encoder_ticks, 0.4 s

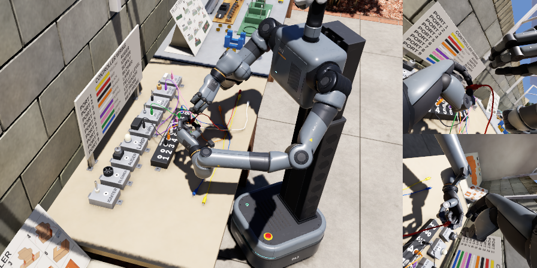R joints 39 13 -40 123 5 -100 -9, 536 -6 312, 49 -37 -79, 59 81 0, 26, tips 17 26 123, 25 68 124, 6 68 125, -13 40 67. L joints 35 29 -29 73 141 -64 -11, 547 -25 226, -60 -80 4, -78 58 -23, 0, tips 17 -34 107, 25 -56 110, 6 -45 63, -14 -43 56. Torso joints 743. Base. Camera 1090 1214 1361, -32 -67 -66, -91 41 3
2490,2201,1595,3449,2104,907,1941,26,17,26,123,25,68,124,6,68,125,-13,40,67,2451,2377,1713,2883,3652,1317,1925,0,17,-34,107,25,-56,110,6,-45,63,-14,-43,56,743,0,0,2048

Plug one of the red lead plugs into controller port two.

2467,2208,1596,3451,2105,928,1942,26,17,25,124,25,68,124,6,68,125,-13,40,67,2451,2377,1713,2883,3652,1317,1925,0,18,-40,105,25,-50,106,6,-45,63,-13,-43,56,743,0,0,2048
